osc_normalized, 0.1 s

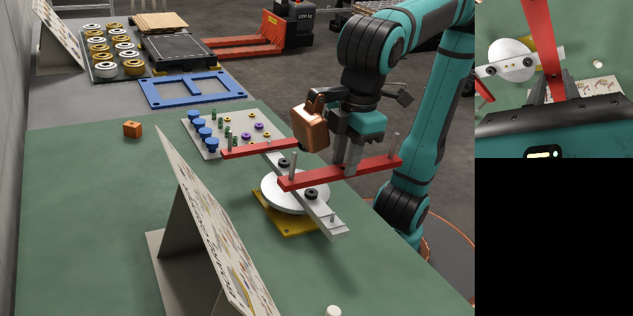R 500 209 217, 0 0 -100, 1 100 0, 30. Base. Camera 942 716 632, -34 -77 -54, -92 38 4

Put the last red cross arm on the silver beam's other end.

[0.001, 0.001, -0.089, 0.000, 0.000, 0.000, 1.00, 0.000, 0.000, 0.000]
